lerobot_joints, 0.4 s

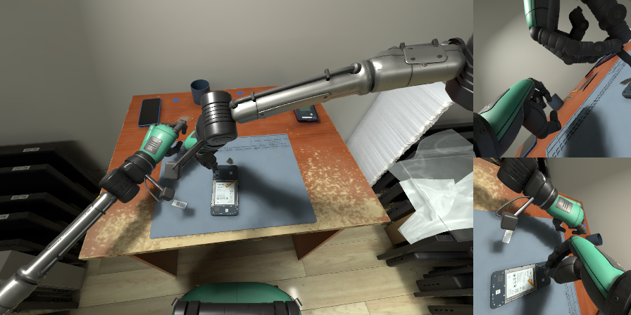R joints 109 17 -112 108 64 -56 48, 437 68 845, 3 -25 -97, 63 76 -17, 0, tips 15 36 125, 21 47 122, 4 52 123, -9 33 67, -19 34 62. L joints 4 39 -20 109 -20 -3 45, 555 162 822, 74 -24 -63, -53 37 -76, 11, tips 17 -29 106, 18 -65 108, 7 -44 74, -10 -40 66, -21 -39 60. Torso joints 217. Base. Head 0 44. Camera 148 0 1258, 60 0 -80, 0 -100 0
{"right_j1.pos": 108.6, "right_j2.pos": 16.7, "right_j3.pos": -111.8, "right_j4.pos": 107.8, "right_j5.pos": 64.4, "right_j6.pos": -55.8, "right_j7.pos": 47.9, "right_grip.pos": 0, "right_thumb_x.pos": 15.3, "right_thumb_y.pos": 36.1, "right_thumb_z.pos": 124.8, "right_index_x.pos": 21.0, "right_index_y.pos": 47.3, "right_index_z.pos": 122.1, "right_middle_x.pos": 4.2, "right_middle_y.pos": 51.7, "right_middle_z.pos": 122.9, "right_ring_x.pos": -8.7, "right_ring_y.pos": 32.8, "right_ring_z.pos": 67.2, "right_little_x.pos": -19.5, "right_little_y.pos": 33.8, "right_little_z.pos": 62.2, "left_j1.pos": 4.2, "left_j2.pos": 38.7, "left_j3.pos": -19.7, "left_j4.pos": 109.5, "left_j5.pos": -19.6, "left_j6.pos": -3.3, "left_j7.pos": 45.4, "left_grip.pos": 11, "left_thumb_x.pos": 17.4, "left_thumb_y.pos": -28.6, "left_thumb_z.pos": 106.3, "left_index_x.pos": 17.8, "left_index_y.pos": -64.8, "left_index_z.pos": 107.8, "left_middle_x.pos": 6.5, "left_middle_y.pos": -43.6, "left_middle_z.pos": 74.0, "left_ring_x.pos": -9.6, "left_ring_y.pos": -40.0, "left_ring_z.pos": 65.9, "left_little_x.pos": -20.9, "left_little_y.pos": -39.2, "left_little_z.pos": 59.7, "t1.pos": 217.0, "forward.pos": 0.0, "left.pos": 0.0, "turn_left.pos": 0.0, "pan.pos": 0.1, "tilt.pos": 43.9}

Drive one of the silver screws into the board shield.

{"right_j1.pos": 108.2, "right_j2.pos": 15.5, "right_j3.pos": -111.3, "right_j4.pos": 107.3, "right_j5.pos": 63.2, "right_j6.pos": -59.3, "right_j7.pos": 54.5, "right_grip.pos": 0, "right_thumb_x.pos": 14.8, "right_thumb_y.pos": 41.0, "right_thumb_z.pos": 123.5, "right_index_x.pos": 20.8, "right_index_y.pos": 45.9, "right_index_z.pos": 120.9, "right_middle_x.pos": 4.4, "right_middle_y.pos": 50.0, "right_middle_z.pos": 122.5, "right_ring_x.pos": -8.8, "right_ring_y.pos": 32.0, "right_ring_z.pos": 67.8, "right_little_x.pos": -19.0, "right_little_y.pos": 33.4, "right_little_z.pos": 62.5, "left_j1.pos": 4.2, "left_j2.pos": 38.7, "left_j3.pos": -19.7, "left_j4.pos": 109.5, "left_j5.pos": -19.6, "left_j6.pos": -3.3, "left_j7.pos": 45.4, "left_grip.pos": 12, "left_thumb_x.pos": 17.3, "left_thumb_y.pos": -28.0, "left_thumb_z.pos": 106.5, "left_index_x.pos": 18.0, "left_index_y.pos": -64.7, "left_index_z.pos": 107.8, "left_middle_x.pos": 6.5, "left_middle_y.pos": -43.7, "left_middle_z.pos": 74.2, "left_ring_x.pos": -9.6, "left_ring_y.pos": -40.0, "left_ring_z.pos": 65.8, "left_little_x.pos": -20.6, "left_little_y.pos": -39.3, "left_little_z.pos": 59.8, "t1.pos": 217.0, "forward.pos": 0.0, "left.pos": 0.1, "turn_left.pos": 0.0, "pan.pos": 0.2, "tilt.pos": 43.9}
